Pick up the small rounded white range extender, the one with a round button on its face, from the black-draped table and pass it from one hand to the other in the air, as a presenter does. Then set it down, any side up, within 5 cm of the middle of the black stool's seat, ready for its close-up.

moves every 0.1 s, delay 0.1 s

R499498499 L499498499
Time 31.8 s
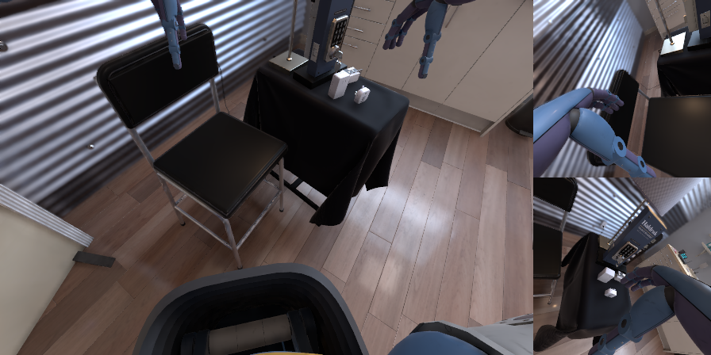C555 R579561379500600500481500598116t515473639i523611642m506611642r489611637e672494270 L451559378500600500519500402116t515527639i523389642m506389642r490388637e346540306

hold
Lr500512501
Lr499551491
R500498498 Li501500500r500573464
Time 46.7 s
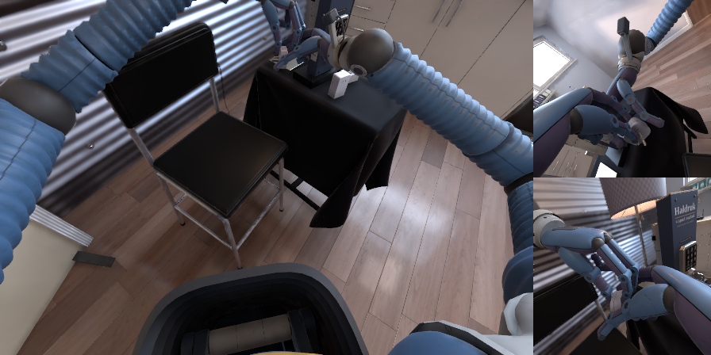C555 R510574403415549520517490598071t515498642i524584642m506585642r491532570e652596315 L510570405522598502402522504019t515473645i523438642m507440642r490464558e391569333

R512497500 L497498498
R519497501 L494499498500499500500
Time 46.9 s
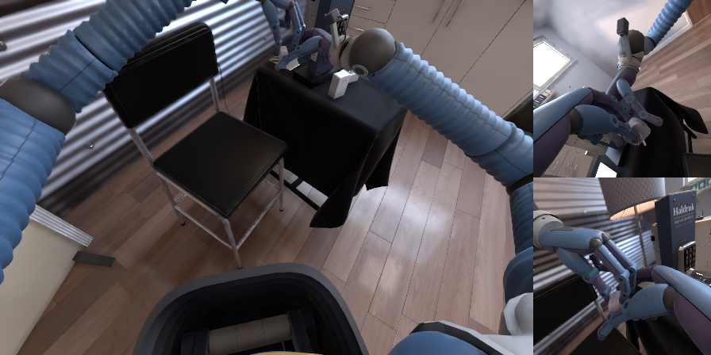C555 R511574403415549520517490598071t515498642i524584642m506585642r491532570e653596315 L510570405522598502402522504019t515473645i523438642m507440642r490464558e391569333

R528496502 L489504496500498500500
R535495503e526478476 L484511495500495500500
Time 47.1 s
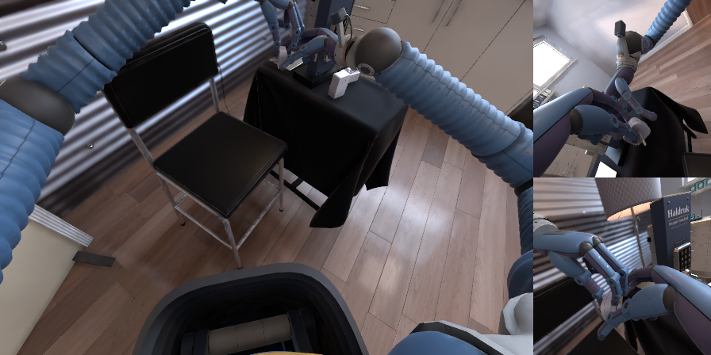C555 R515574403415548520517490598071t515498642i524584642m506585642r491532570e656594312 L509570404522598502402522503019t515473645i523438642m507440642r490464558e390569333

R541495503 L477522494500492500500
R541494503 L472529492501489500500
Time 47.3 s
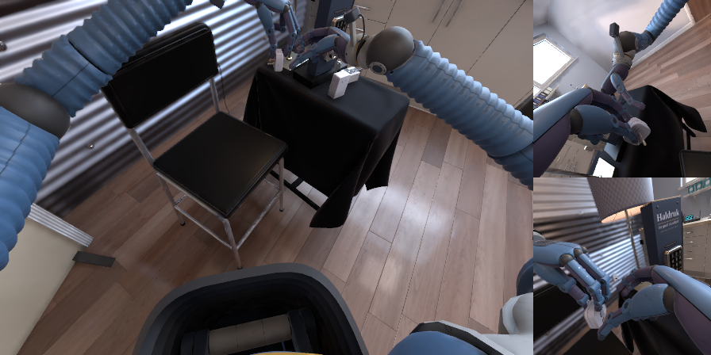C555 R522574404415549520517490598071t515498642i524584642m506585642r491532570e662589307 L506572404522598503402522500019t515473645i523438642m507440642r490464558e387571331

R537495503 L469537490501487500500e464521477
R531496503 L468540490501485501500t503478498m499514494
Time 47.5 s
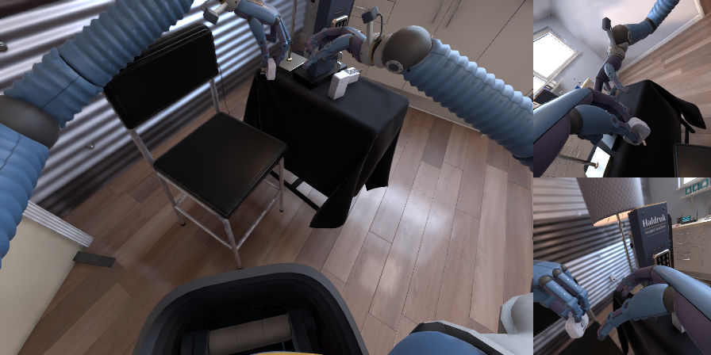C555 R531573405415548520517490598071t515498642i524584642m506585642r491532570e667584301 L500579403521598505403521493019t515473645i523438642m507440642r490464558e380576327

R523496502 L467541491501484501500
R514497501 L468542490500484500500
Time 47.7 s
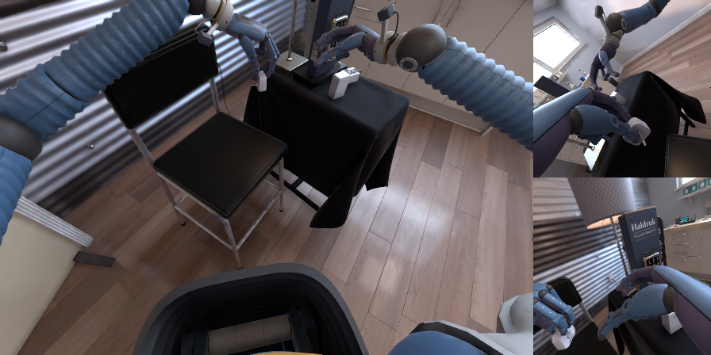C555 R538573406415549520517490598071t515498642i524584642m506585642r491532570e672579296 L494588401520598508404521483019t515473645i523438642m507440642r490464558e371579322

R506497500 L468542490500485500500
L468542490501485501500
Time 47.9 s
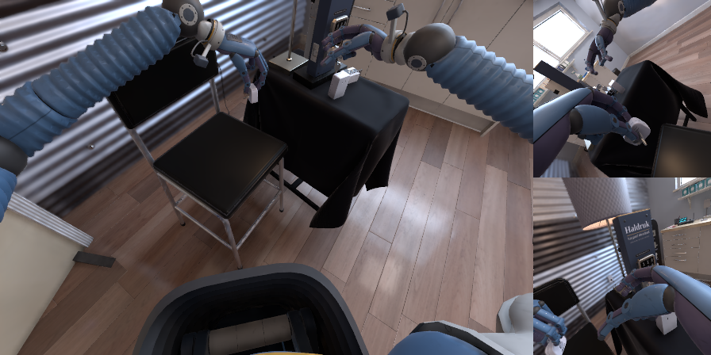C555 R542572407415548520517490598071t515498642i524584642m506585642r491532570e673577294 L487597399519598510407521471019t516473645i523438642m506440642r490464558e364584315

L468541490501485501500
L469542490501485501500e476517471
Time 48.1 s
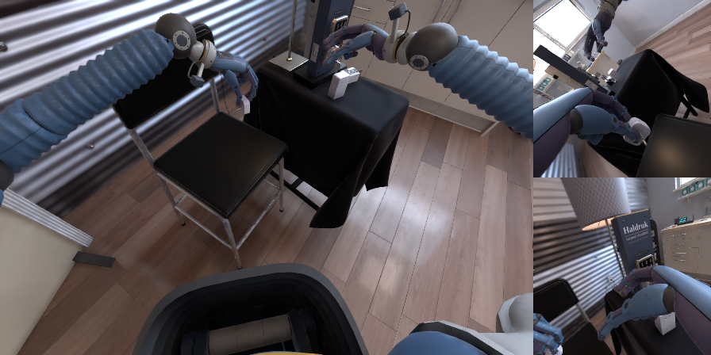C555 R542572407415548520517490598071t515498642i524584642m506585642r491532570e674577294 L480606398517598513410520461019t516473645i523438642m506440642r490464558e358588309

L470544491501486501500e479517472
L472544492501487500500e483520473
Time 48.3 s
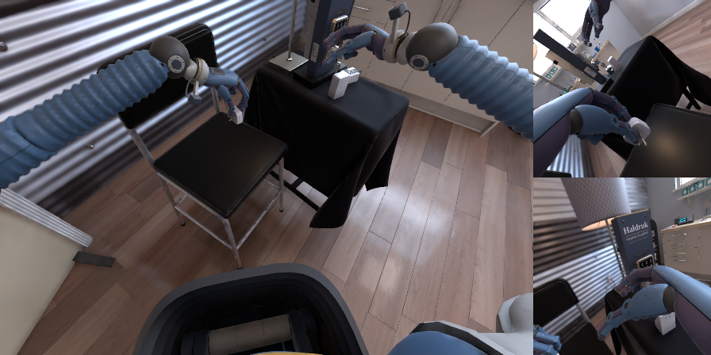C555 R542572407415548520517490598071t515498642i524584642m506585642r491532570e674577294 L475613396515598514414520454019t516473645i523438642m506440642r490464558e352592303

L476544493500489500500e488522476
L480544494500491501500e493521480
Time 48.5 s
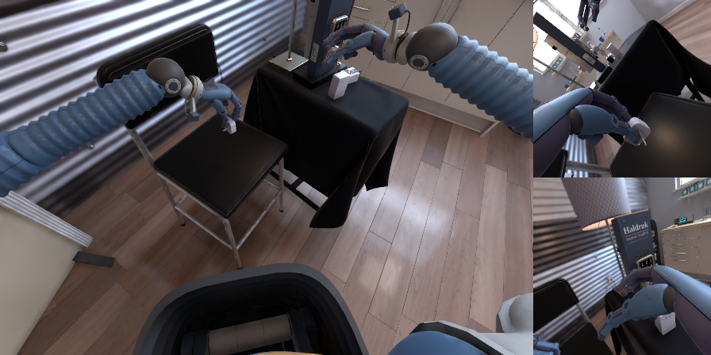C555 R542572407415549520517490598071t515498642i524584642m506585642r491532570e674577294 L468625395513598517420521444019t516473645i523438642m506440642r490464558e348596297

L486537495501493501500
L490529496501495500500t501477498i499513496m499513494
